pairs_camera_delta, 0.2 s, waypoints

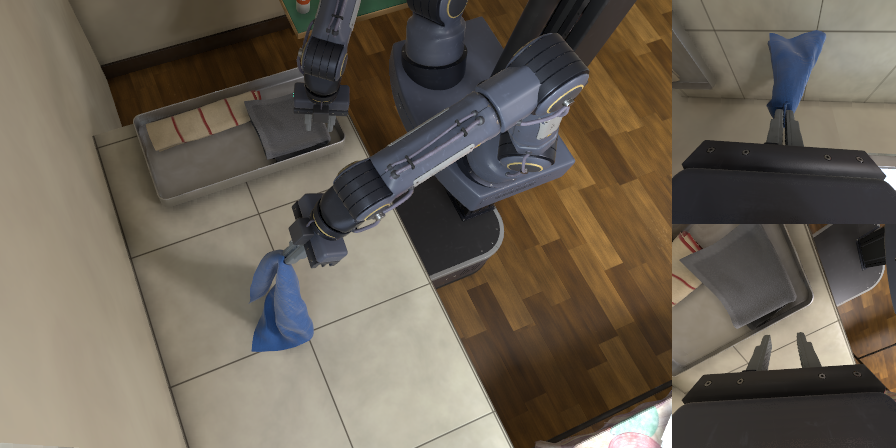R -36 -218 1255, -7 38 92, 100 4 5, 36. L -76 53 983, -51 45 73, 30 89 -34, 3. Base. Camera 1230, 7 -38 -92

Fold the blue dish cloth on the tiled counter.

R: position x=+0 y=+0 z=+0 rotation rx=-0.1 ry=-0.1 rz=-0.1 | L: position x=+0 y=-35 z=-14 rotation rx=-0.9 ry=-0.8 rz=+3.0 grip=+3
